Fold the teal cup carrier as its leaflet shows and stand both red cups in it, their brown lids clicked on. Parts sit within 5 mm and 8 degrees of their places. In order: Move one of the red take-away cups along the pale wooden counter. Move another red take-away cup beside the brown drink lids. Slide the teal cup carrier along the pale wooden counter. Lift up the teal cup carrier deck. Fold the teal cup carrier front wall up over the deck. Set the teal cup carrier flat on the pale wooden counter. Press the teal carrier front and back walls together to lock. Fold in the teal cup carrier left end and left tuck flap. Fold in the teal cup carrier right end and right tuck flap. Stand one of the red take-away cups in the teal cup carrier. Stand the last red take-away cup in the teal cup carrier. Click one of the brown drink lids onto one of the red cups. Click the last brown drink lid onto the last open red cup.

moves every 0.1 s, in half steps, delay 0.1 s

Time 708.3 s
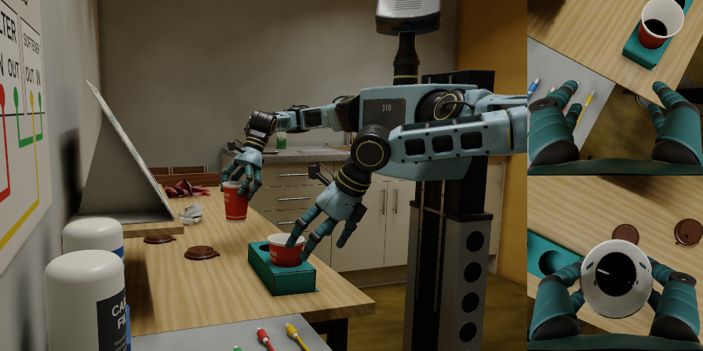C509 R482559568467589469431499572060t519463631i519540631m481540631r481464631e529510655 L525563460464586535571500571099t518558631i519442631m481442631r481558631e617503419

R562498393497450500500
R566498398498450501500e445522441
R575500403498450501500e450520440
R579502412500452500500e454518439
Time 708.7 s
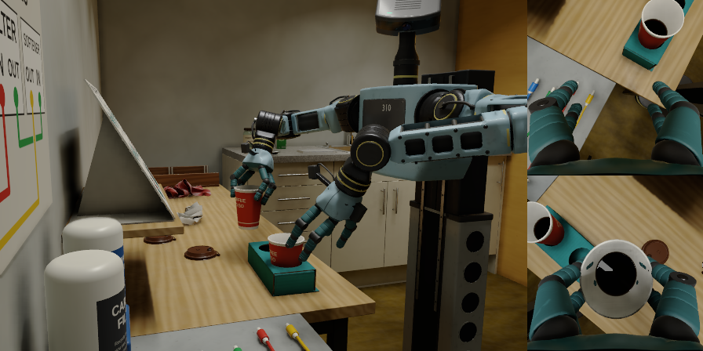C509 R491559550477589461414500551060t519463631i519540631m481540631r481464631e520515646 L525563460464586535571500571099t518558631i519442631m481442631r481558631e617503419

R574510426499458498500
R561516444499468498500
R539516465497480500500
hold
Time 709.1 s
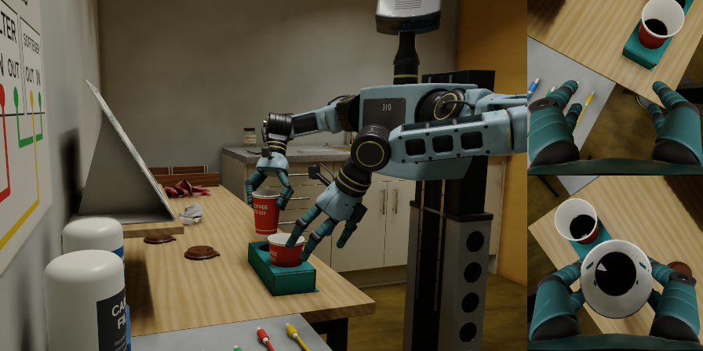C509 R503561537487589457404500529060t519463631i519540631m481540631r481464631e514518637 L525563460464586535571500571099t518558631i519442631m481442631r481558631e617503419

R509502496
hold
R504498502500500500500
hold
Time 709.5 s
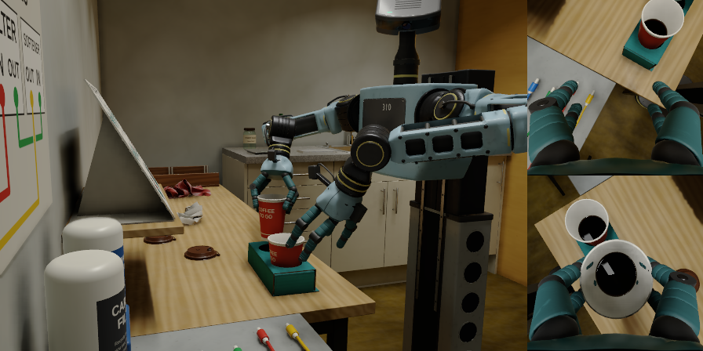C509 R506562535489589456403500525060t519463631i519540631m481540631r481464631e513519635 L525563460464586536571500571099t518558631i519442631m481442631r481558631e617503419

R501498502
R503510500
R504528499
R506550501
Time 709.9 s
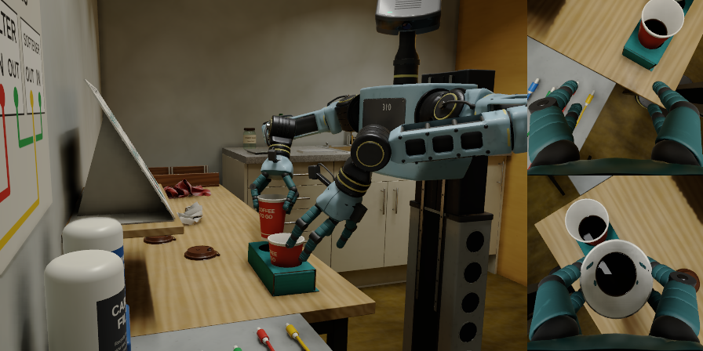C509 R506563534489589456403500525060t519463631i519540631m481540631r481464631e513519635 L525563460464586536571500571099t518558631i519442631m481442631r481558631e617503419

R504566502
R504570502
R502566503
R504554502
